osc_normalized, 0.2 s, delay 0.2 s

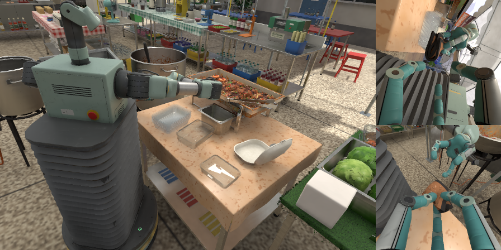R 425 -98 834, 0 85 -52, 91 -22 -36, 10, tips 0 -12 145, 11 7 146, -14 5 145. L 441 18 835, -46 -89 -4, 68 -38 63, 60, tips 0 38 147, 33 -19 146, -33 -19 146. Camera -740 -488 1449, 82 7 -56, 12 -99 5

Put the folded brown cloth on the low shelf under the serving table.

[0.000, 0.000, 0.000, 0.000, 0.000, 0.000, 1.00, 0.000, 0.000, 0.000, 0.000, 0.000, 0.000, 0.000, 0.000, 0.000, -0.065, 0.189, 0.042, 0.126, 0.028, 0.123, 0.15, 0.000, 0.000, 0.000, 0.000, 0.000, 0.000, 0.000, 0.000, 0.000]
